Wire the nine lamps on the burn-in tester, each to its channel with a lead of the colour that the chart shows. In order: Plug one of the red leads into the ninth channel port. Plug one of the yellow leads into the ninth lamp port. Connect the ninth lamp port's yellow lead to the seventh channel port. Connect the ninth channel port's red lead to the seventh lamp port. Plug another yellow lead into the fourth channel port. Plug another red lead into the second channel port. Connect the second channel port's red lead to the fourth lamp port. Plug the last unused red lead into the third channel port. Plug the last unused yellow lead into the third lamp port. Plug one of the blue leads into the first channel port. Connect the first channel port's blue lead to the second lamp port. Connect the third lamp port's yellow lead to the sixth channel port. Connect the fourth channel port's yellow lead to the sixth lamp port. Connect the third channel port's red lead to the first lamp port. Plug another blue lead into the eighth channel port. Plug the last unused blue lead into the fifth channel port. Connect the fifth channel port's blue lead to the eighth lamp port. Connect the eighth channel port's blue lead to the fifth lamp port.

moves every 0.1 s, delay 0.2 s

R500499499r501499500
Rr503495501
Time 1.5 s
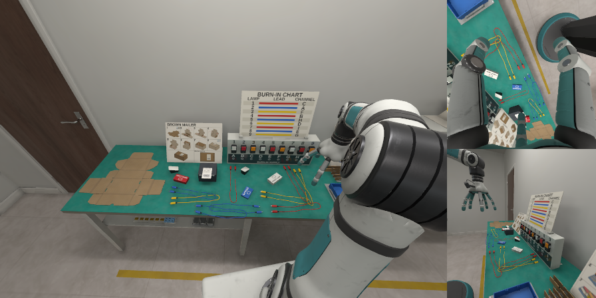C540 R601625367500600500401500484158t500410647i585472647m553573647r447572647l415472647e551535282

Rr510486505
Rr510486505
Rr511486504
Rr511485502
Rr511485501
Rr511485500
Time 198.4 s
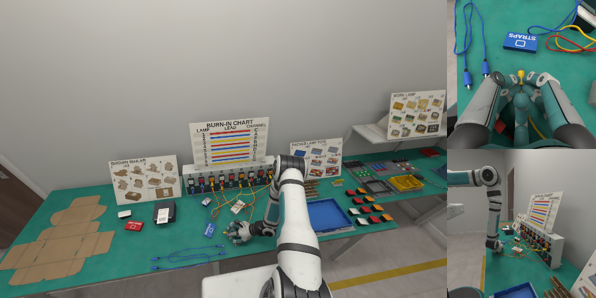C540 R508749357423562514560563549015t500483647i516495647m506506643r512483593l492496643e558608351

R506469500500506500500
R506463502500512501500
R505456507500520501500
R505454513500525500500
R508460522500527500500
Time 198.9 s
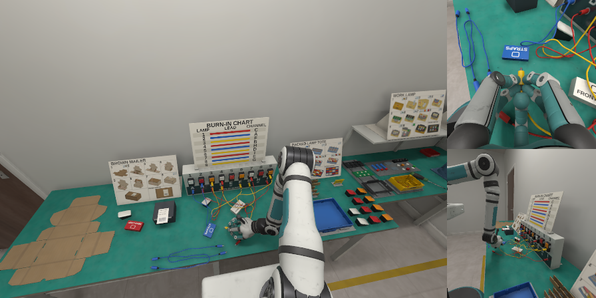C540 R511732359426562528567564537015t500483647i516495647m506506643r512483593l492496643e558592347

R511470532500528500500
R513482541500529500500
R514490545500529500500
R515494546500528500500
R515495547500528499500
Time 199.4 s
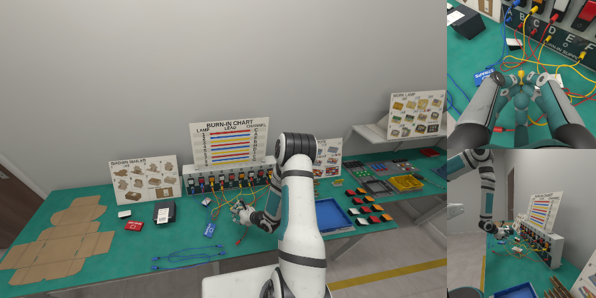C540 R518718378450562560577564498015t500483647i516495647m506506643r512483593l492496643e549577342

R514495546500528499500
R513495545500527499500
R512495542500520499500
R510496538500512500500
R509498531500506500500
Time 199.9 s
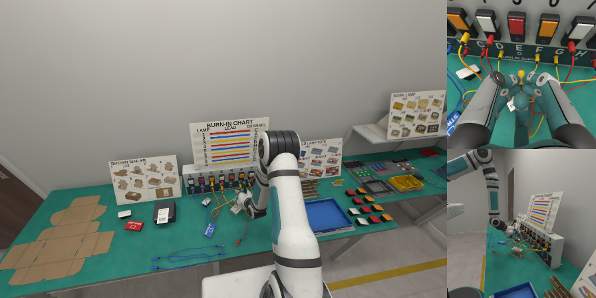C540 R526715403483563576568563463015t500483647i516495647m506506643r512483593l492496643e538575341

R506499523
R503499512
hold
hold
hold
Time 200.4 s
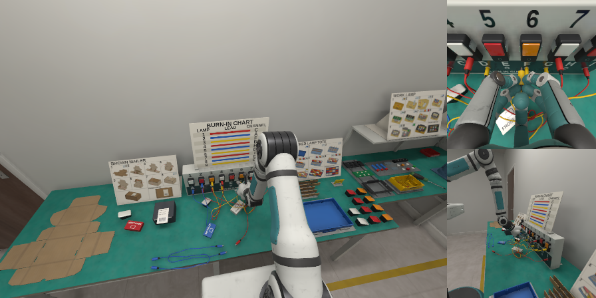C540 R528715414487563576566563459015t500483647i516495647m506506643r512483593l492496643e538576341

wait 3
R506500505498500499500
R511501511496499499500
R510501514
R506501513498499500500
R502500511
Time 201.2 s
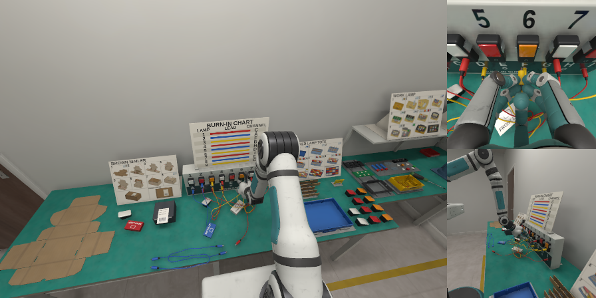C540 R531716417487566574567561458015t500483647i516495647m506506643r512483593l492496643e540577342

R500499508
R499499506
R499497508
R499496510
R499496511
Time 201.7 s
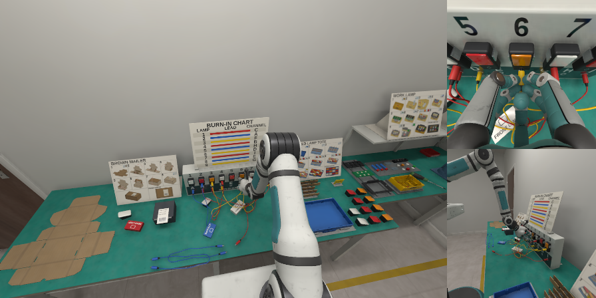C540 R531716422487567573568560457015t500483647i516495647m505507643r512483593l491497643e540578343

R499496511
R498495512m493488491l514502491
R498494511m494487491
R499495510l514503492
R500498506m493488492
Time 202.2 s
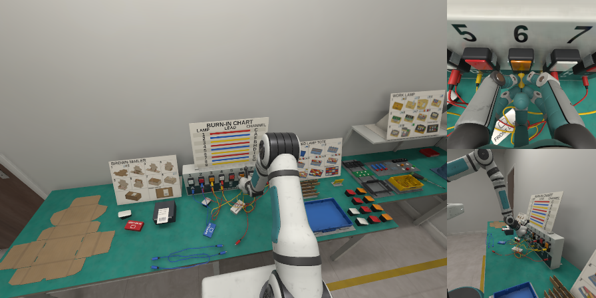C540 R531715425487568572568560457016t500483647i516495647m503510643r512483593l490500643e540578343

R501500503
R501501499
R502502496
R501501496
hold
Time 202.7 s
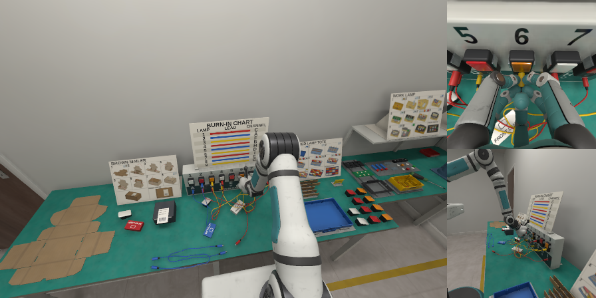C540 R531716423487567573568560457015t500483647i516495647m505508643r512483593l491498643e540578343

R501499498l511507492
hold
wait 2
Rm503504500l495499500
Rm504506500l493498500
Rm504506500l493498500
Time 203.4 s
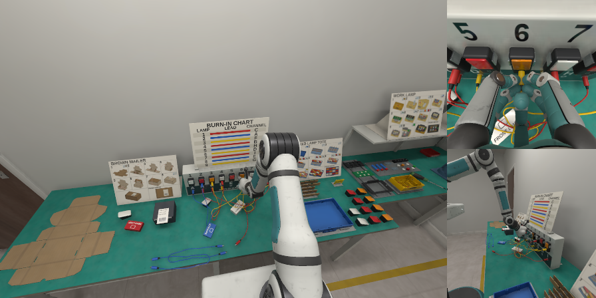C540 R531716423487567573568560457016t500483647i516495647m507507643r512483593l491496643e540578342

Rm504507500l493498500
Rm502504503l495499503
Rm500501503l499500503
Rm498498502l502501502
Rm499499501l502501501
